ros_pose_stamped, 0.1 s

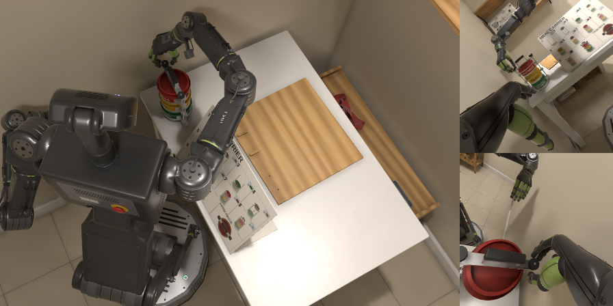R 521 24 224, -1 1 -100, -30 95 1, 30, tips 14 24 124, 24 69 126, 6 70 125, -10 41 65, -22 39 59. L 234 252 144, 21 -31 -93, -55 75 -37, 96, tips 15 12 123, 21 -106 124, 4 -106 125, -13 -107 122, -28 -104 102. Base. Camera -356 -372 1650, 39 6 -92, 24 -97 4
right_pose: {position: {x: 0.5205, y: 0.0244, z: 0.2243}, orientation: {x: 0.151, y: -0.989, z: -0.003, w: 0.002}}
right_gripper: {position: 0.0304}
right_thumb: {thumb_x: 0.0143, thumb_y: 0.0244, thumb_z: 0.1239}
right_index: {index_x: 0.0238, index_y: 0.0694, index_z: 0.1257}
right_middle: {middle_x: 0.0059, middle_y: 0.0701, middle_z: 0.1254}
right_ring: {ring_x: -0.0097, ring_y: 0.0405, ring_z: 0.0653}
right_little: {little_x: -0.0219, little_y: 0.0395, little_z: 0.0588}
left_pose: {position: {x: 0.2339, y: 0.2517, z: 0.1438}, orientation: {x: -0.303, y: 0.934, z: -0.182, w: 0.055}}
left_gripper: {position: 0.0960}
left_thumb: {thumb_x: 0.0151, thumb_y: 0.0120, thumb_z: 0.1231}
left_index: {index_x: 0.0211, index_y: -0.1057, index_z: 0.1242}
left_middle: {middle_x: 0.0040, middle_y: -0.1062, middle_z: 0.1253}
left_ring: {ring_x: -0.0125, ring_y: -0.1069, ring_z: 0.1215}
left_little: {little_x: -0.0281, little_y: -0.1044, little_z: 0.1022}
base: {forward: 0.0000, left: 0.0000, turn_left: 0.000}

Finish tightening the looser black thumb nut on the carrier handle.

right_pose: {position: {x: 0.5204, y: 0.0253, z: 0.2241}, orientation: {x: 0.333, y: -0.943, z: -0.005, w: 0.000}}
right_thumb: {thumb_x: 0.0144, thumb_y: 0.0242, thumb_z: 0.1239}
right_index: {index_x: 0.0238, index_y: 0.0703, index_z: 0.1257}
right_middle: {middle_x: 0.0060, middle_y: 0.0700, middle_z: 0.1255}
right_ring: {ring_x: -0.0097, ring_y: 0.0406, ring_z: 0.0659}
right_little: {little_x: -0.0208, little_y: 0.0395, little_z: 0.0589}
left_pose: {position: {x: 0.2337, y: 0.2523, z: 0.1435}, orientation: {x: -0.303, y: 0.934, z: -0.182, w: 0.055}}
base: {forward: -0.0002, left: 0.0001, turn_left: 0.000}
